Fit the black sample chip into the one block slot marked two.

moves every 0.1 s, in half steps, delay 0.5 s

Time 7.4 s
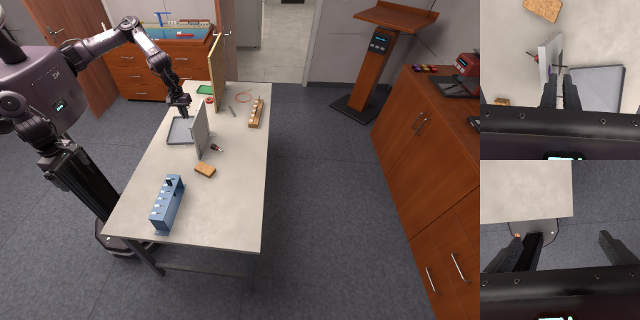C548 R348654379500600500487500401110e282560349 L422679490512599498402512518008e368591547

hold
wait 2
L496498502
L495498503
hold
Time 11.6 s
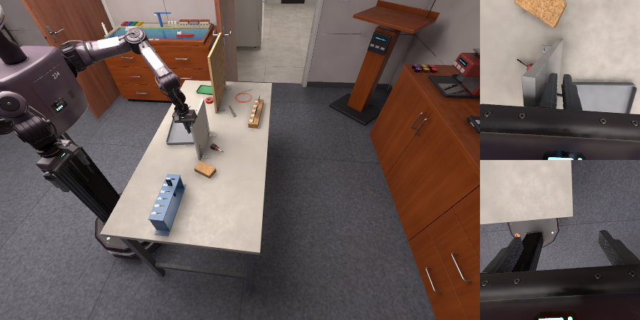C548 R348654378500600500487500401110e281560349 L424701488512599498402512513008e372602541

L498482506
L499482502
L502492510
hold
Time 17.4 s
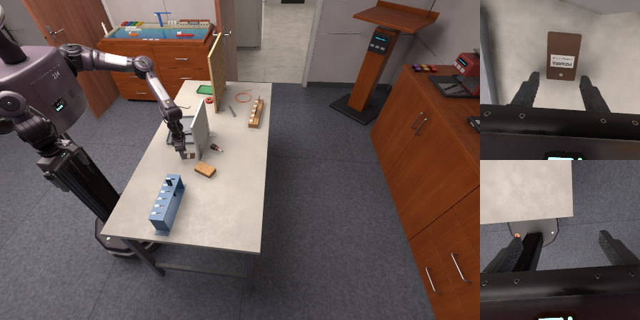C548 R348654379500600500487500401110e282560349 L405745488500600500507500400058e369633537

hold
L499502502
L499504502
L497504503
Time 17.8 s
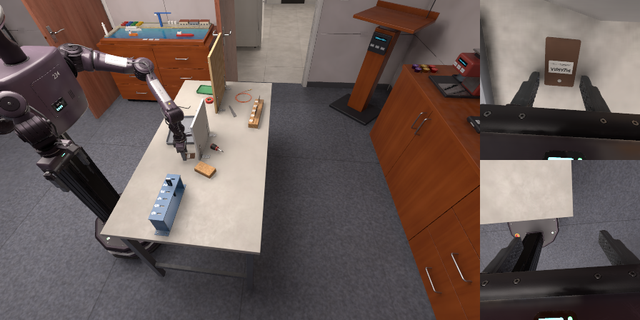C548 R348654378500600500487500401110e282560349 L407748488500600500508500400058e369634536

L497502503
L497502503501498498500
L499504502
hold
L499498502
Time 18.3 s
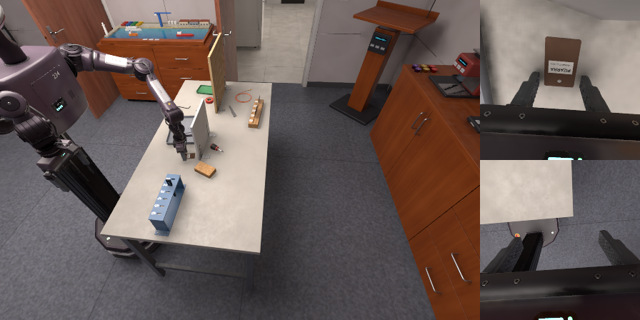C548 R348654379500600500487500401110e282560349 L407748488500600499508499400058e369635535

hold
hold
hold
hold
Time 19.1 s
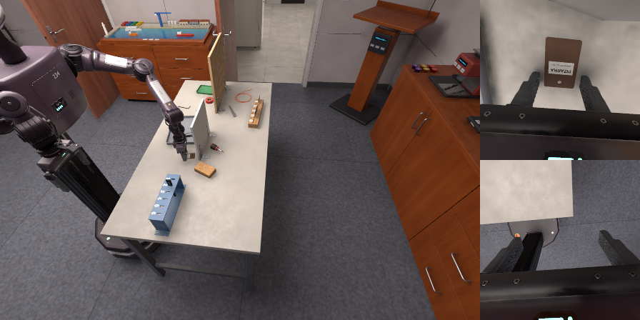C548 R348654379500600500487500401110e282560349 L407749488500600500508500400058e369635535

hold
L499498502500500500460
L499498502500498500460
L499500502500500500490
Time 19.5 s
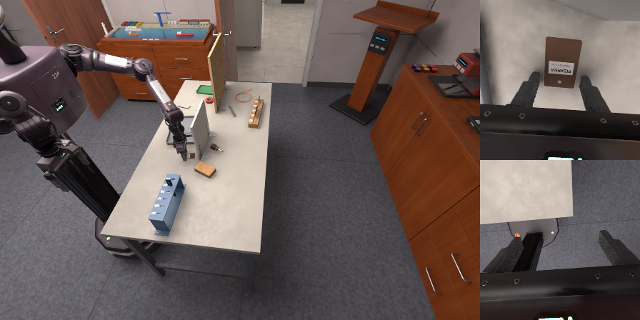C548 R347654379500600500487500401110e282560349 L407749488500600500509500400058e369635535

L499500502500500500490
L499500502500500500490
hold
hold
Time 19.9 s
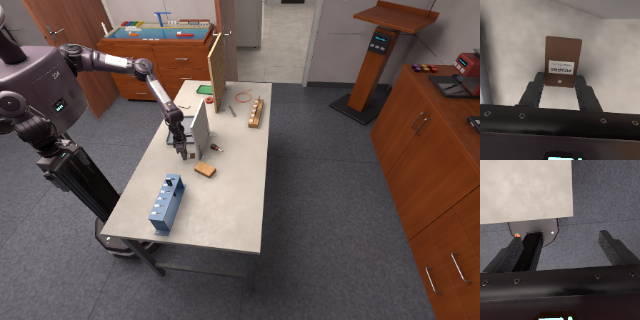C548 R348654379500600500487500401110e282560349 L406749488500600500508500400044e369635535

hold
hold
hold
hold
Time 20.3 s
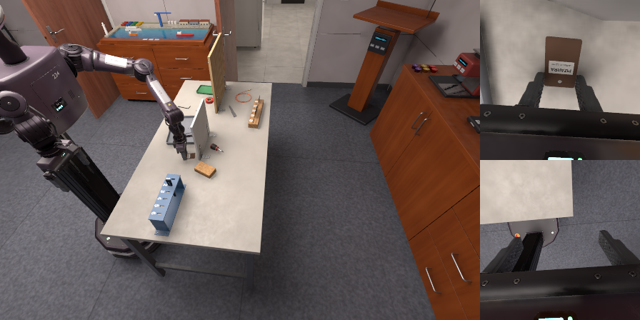C548 R348654379500600500487500401110e282560349 L407749488500600500508500400044e369635535

L497500503
hold
hold
L493490505
L485480506
L472470505500500500465
L465472504
L479484503
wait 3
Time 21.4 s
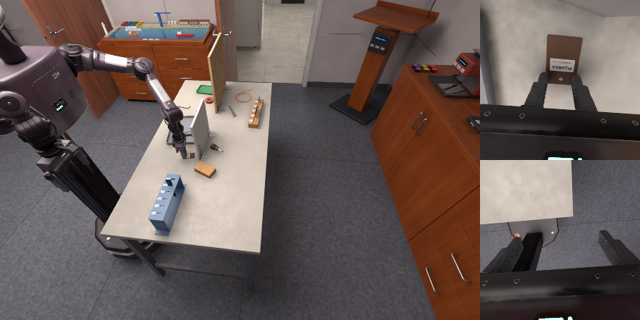C548 R348654378500600500487500401110e282560349 L406748488500600500508500400034e369634537

L511510499
L523518498
L523520498
L517516499
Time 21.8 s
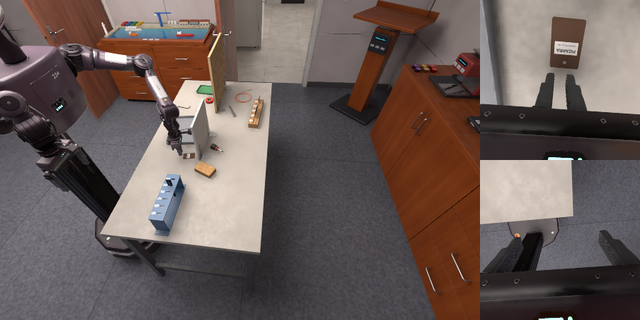C548 R347654379500600500487500401110e282560349 L401743489500600500508500400009e368632541

L507510501
L500506500
L493504502
L486502501
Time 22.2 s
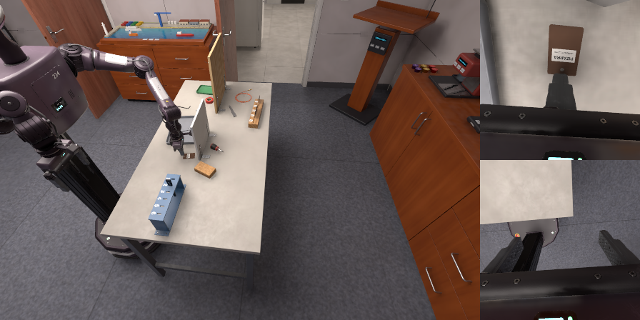C548 R348654379500600500487500401110e282560349 L404745489500600500508500400000e368634538

L476502501
L469502500
L466502500
L465502502
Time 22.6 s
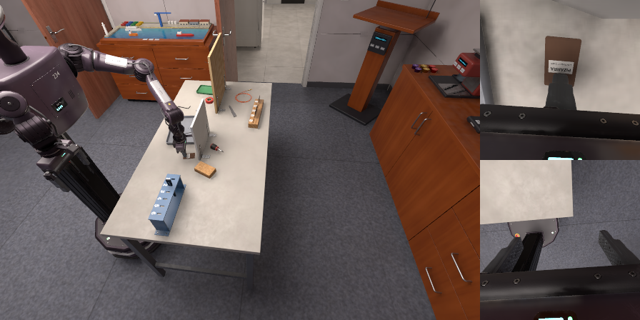C548 R348654379500600500487500401110e282560349 L406748488500600500508501400000e369635535

L466502500
L469502500
L480496502
L492490501e504492498
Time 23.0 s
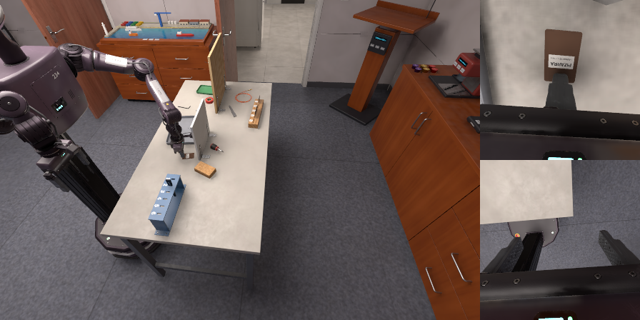C548 R347654379500600500487500401110e282560349 L403749488500600500508500400000e368636538

L500490500
hold
hold
hold
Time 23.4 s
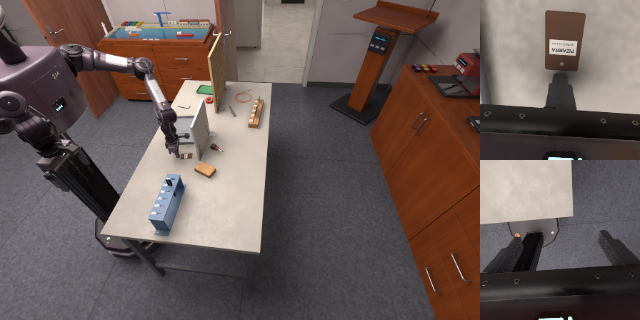C548 R347654379500600500487500401110e282560349 L395749487500600500508500400000e366636541

L513496503500500500540
L527494505500498500540
L531494503498498499540
L529496503498498499540
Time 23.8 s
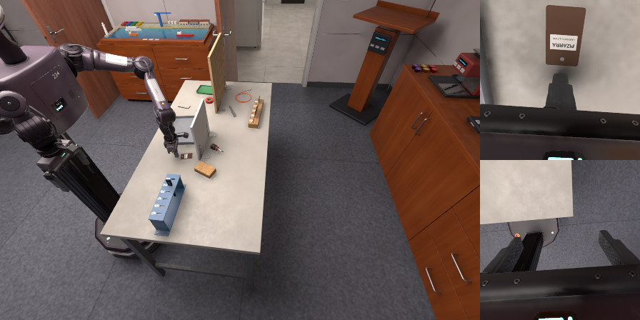C548 R348654379500600500487500401110e282560349 L394748487500600501508501400000e367635541

L527498505500498500540
L527500505500498500540
L526502504500498500527
L521502502
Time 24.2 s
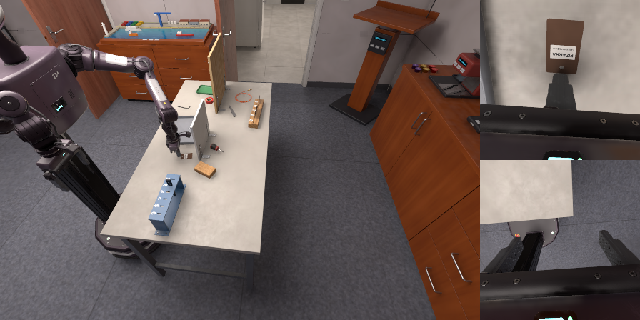C548 R348654379500600500487500401110e282560349 L399747488500600500509500400000e367635540

L512500502
hold
L499498502
hold
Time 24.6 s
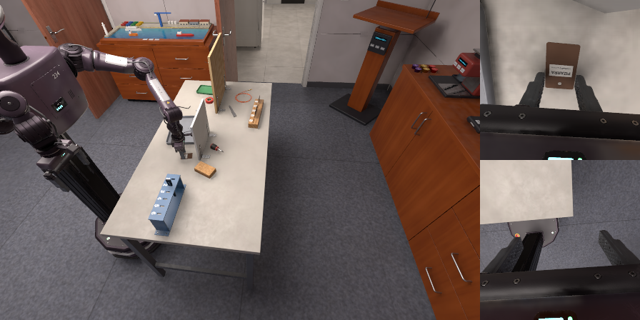C548 R348654379500600500487500401110e282560349 L405747488500600500510500401051e368635538

L499500502
L500504503
L500506503
L499506502
L497506503498500499500
L497504503
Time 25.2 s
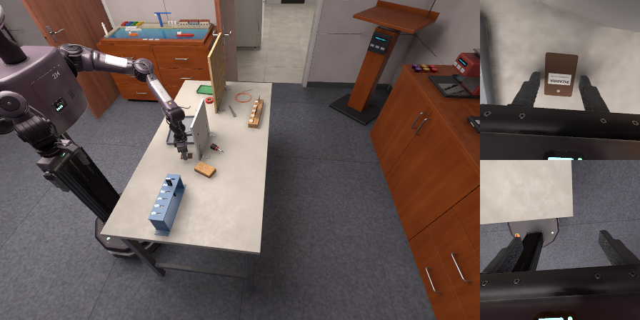C548 R348654379500600500487500401110e282560349 L408747488500600500511500401056e369635536

L499504502
hold
hold
hold
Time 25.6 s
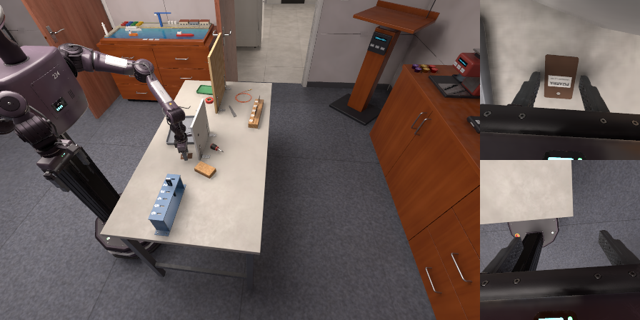C548 R348654379500600500487500401110e282560349 L408748488500600500511500401056e368636535

L499504502500500500494
hold
hold
hold
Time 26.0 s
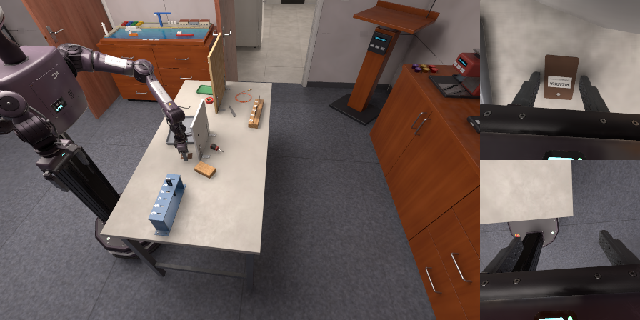C548 R347654379500600500487500401110e282560349 L408749488500600500511500401056e368636535

L499504504500500500494
hold
L497504503500500500494
hold
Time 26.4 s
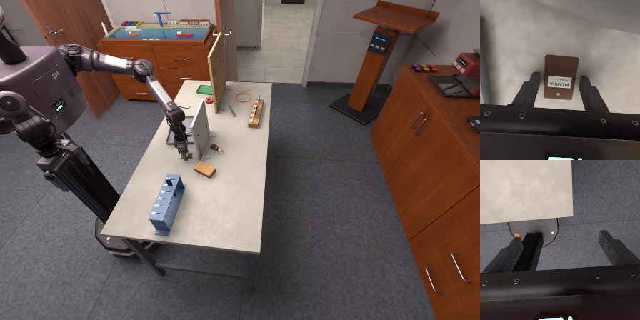C548 R347654379500600500487500401110e282560349 L408749488500600500511500401055e368636535

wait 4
L489502504
L479502506
L474500506e498496512
L474498506e498494512
L473496504e497496513
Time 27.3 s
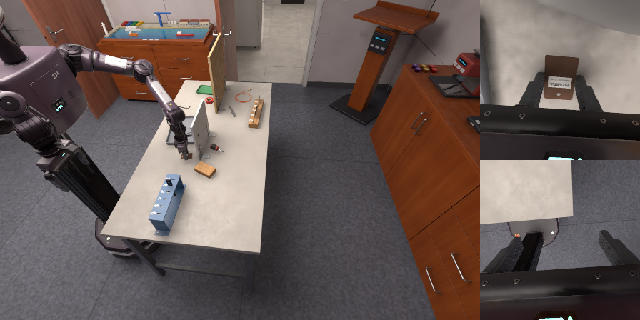C548 R347654378500600500487500401110e282560349 L408749488500600500511500401044e368636535

L476492503
L476488503
L475488505498500499494
L485490503
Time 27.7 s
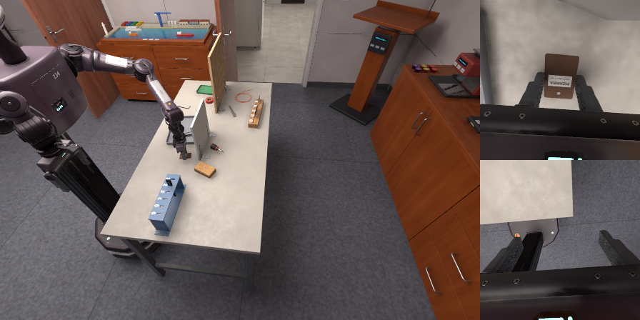C548 R348654378500600500487500401110e282560349 L405749489500600500511500401044e368636537

hold
hold
hold
L499498502500500500494
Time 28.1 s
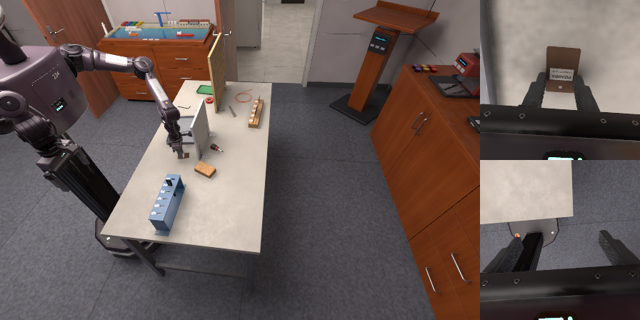C548 R347654379500600500487500401110e282560349 L400747490500600500511500401039e367635541

hold
L499498502500500500494
hold
L497500500500500500494
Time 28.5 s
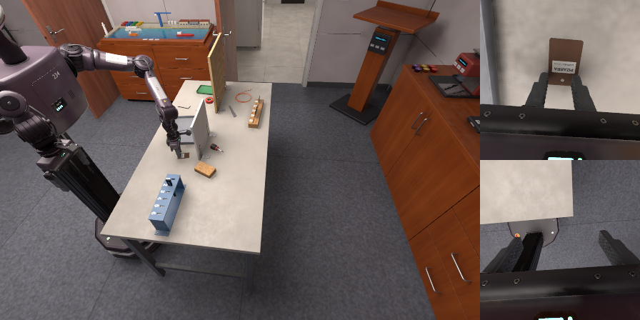C548 R348654379500600500487500401110e282560349 L398746490501600499511499401033e367634543

hold
L499500502500500500495
hold
L497498503498500499497
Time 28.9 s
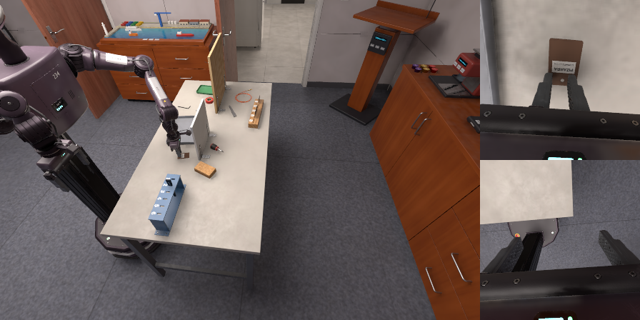C548 R348654379500600500487500401110e282560349 L398746490500600500511500401021e367634543

hold
L499498502500500500540
L506500500500500500540
L514500499500500500540
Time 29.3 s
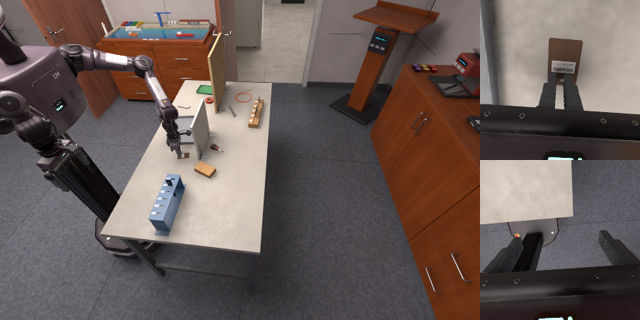C548 R348654379500600500487500401110e282560349 L398746490500600500511500401010e367634543

L517500501500498500540
L517500501500498500540
L517500501500500500533
L517500501500500500500
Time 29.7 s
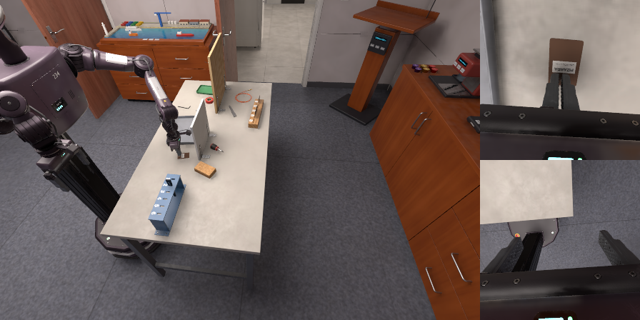C548 R348654379500600500487500401110e282560349 L398746490501600499511499401003e366634543

L517500501
L517500501
L512502502
L504506501
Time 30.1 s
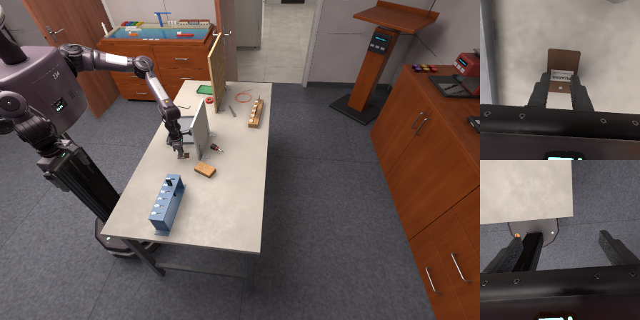C548 R348654379500600500487500401110e282560349 L402747490500600499512499401029e367635541

L499508502
L497506500
L499504502
L499504502
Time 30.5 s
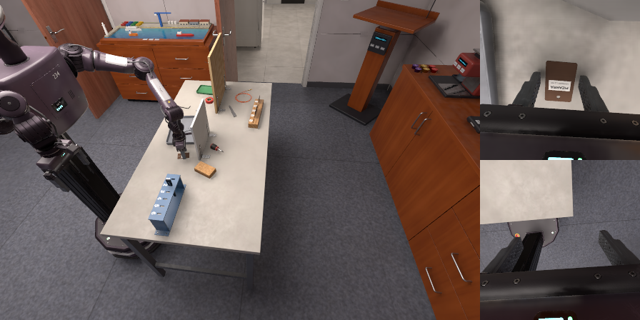C548 R348654379500600500487500401110e282560349 L406747490500600500512500401055e368635538

hold
hold
L499502502500500500500
hold
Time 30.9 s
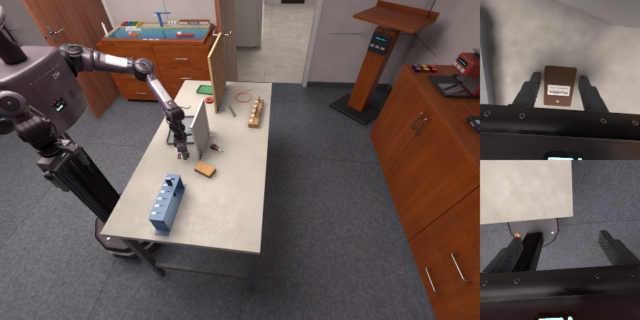C548 R348654379500600500487500401110e282560349 L407748490500600500512500401055e368636537

L499502502500500500495
hold
hold
L497502503500498500495
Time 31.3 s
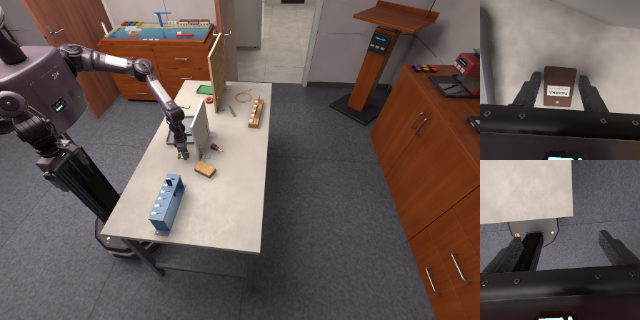C548 R347654379500600500487500401110e282560349 L407749490500600500512500401055e368636537

hold
L497502503500500500495
hold
hold
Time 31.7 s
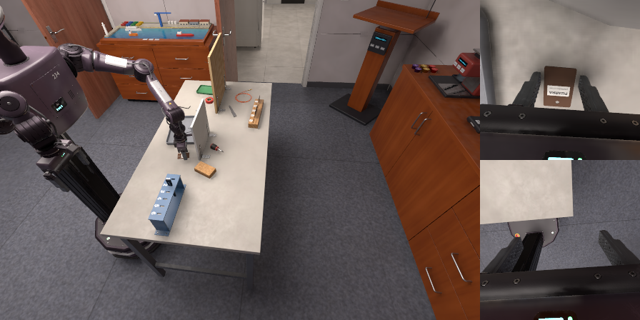C548 R347654379500600500487500401110e282560349 L407749490500600500512500401054e368636536

L497502503500500500505
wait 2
L495502503
L489502504500502500500
L478502505
L467502508500504500500
L454502511500506500500
L443502512500506500500
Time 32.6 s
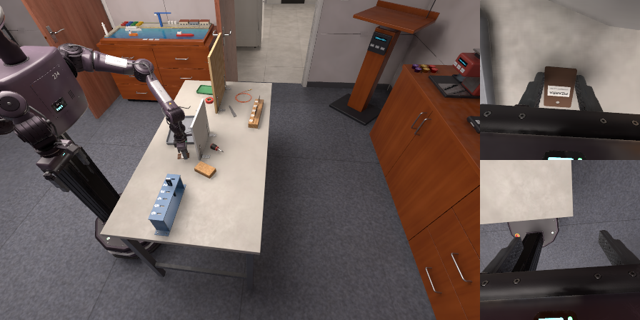C548 R347654378500600500487500401110e282560349 L407749490500600500512500401044e368636536

L437502512499506502500
L433504514500508503500
L433504514500508500500
L432504513500508500500
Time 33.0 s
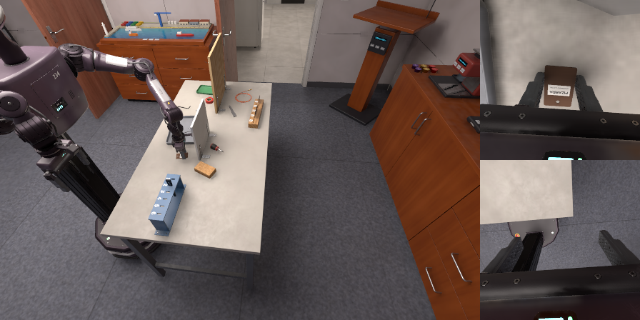C548 R348654378500600500487500401110e282560349 L404749490501600500511500401044e367636540

L434504513499506502500
L434504513499506502500
L436504514500508500500
L433504514502508501500
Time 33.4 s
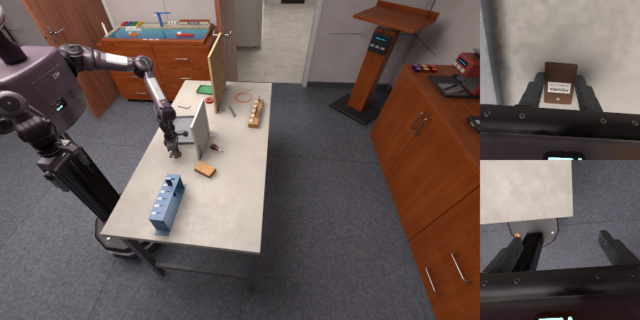C548 R348654379500600500487500401110e282560349 L393749492500600500506500400044e364636547

L433504514499506502500
L432504513499508502500
L427504515500508500500
L430504514500506500500
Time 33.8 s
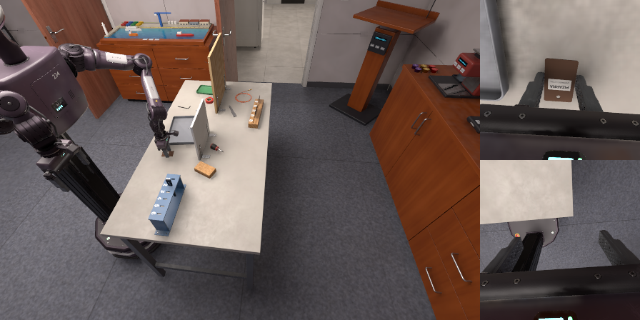C548 R347654379500600500487500401110e282560349 L378749494501600500500500400044e360637554

L437504512500506503500
L453504510500506503500
L462502507
L472502505500502500500
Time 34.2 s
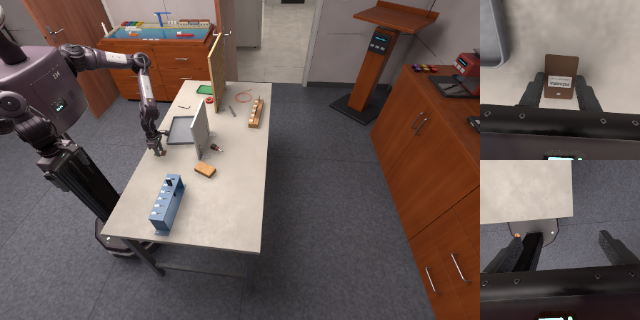C548 R348654379500600500487500401110e282560349 L364749497501600500494500400044e356637559

L483502504500502500500
hold
hold
hold
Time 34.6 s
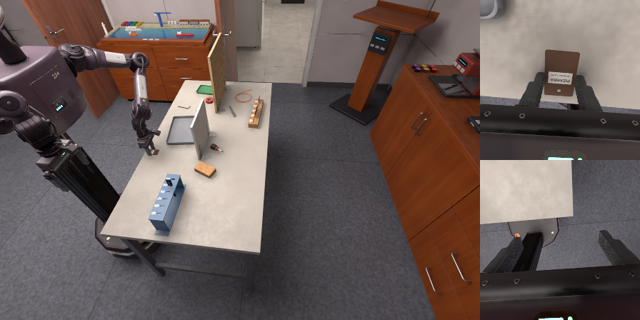C548 R347654379500600500487500401110e282560349 L353749499500600500489500401044e352638563

L492502501
L485502503
L479502503
L478502505
